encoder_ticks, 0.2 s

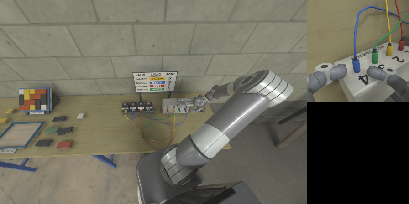R joints 80 44 29 102 -6 61 -142, 427 -350 103, 27 44 -86, 40 76 52, 34, tips 0 -31 157, 30 124 158, 0 27 160, -30 123 159. Torso joints 827. Base. Camera 14 128 834, 62 -23 -75, -34 -94 0
2962,2547,2376,3205,1981,2746,436,34,0,-31,157,30,124,158,0,27,160,-30,123,159,827,0,0,2048

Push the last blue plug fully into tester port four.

2963,2450,2370,3269,1977,2707,468,34,0,-30,157,30,125,157,0,28,160,-30,126,156,827,0,0,2048
